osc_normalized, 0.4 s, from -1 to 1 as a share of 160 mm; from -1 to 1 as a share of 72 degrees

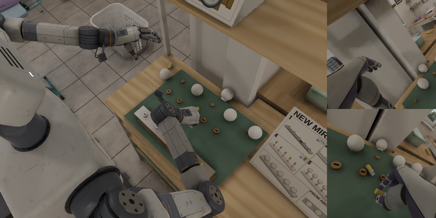R 479 11 56, 2 6 -100, 94 -33 0, 2, tips 15 35 124, 16 59 125, 7 45 63, -10 43 56, -22 42 51. L 505 258 304, 45 -23 -86, -77 38 -51, 96, tips 15 12 123, 21 -106 124, 4 -106 125, -13 -107 122, -28 -104 102. Base. Camera 135 -373 1022, 27 45 -85, 74 -67 -12

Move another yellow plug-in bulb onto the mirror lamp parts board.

[-0.022, 0.019, -0.119, 0.000, -0.001, 0.005, 1.00, 0.000, 0.000, 0.000, 0.000, 0.000, 0.000, 0.000, 0.000, 0.000, 0.000, 0.000, 0.000, 0.000, 0.000, 0.000, 0.000, 0.000, 0.000, 0.000, 0.000, 0.000, -1.00, 0.000, 0.000, 0.000, 0.000, 0.000, 0.000, 0.000, 0.000, 0.000, 0.000, 0.000, 0.000, 0.000, 0.000, 0.000, 0.000, 0.000, 0.000]
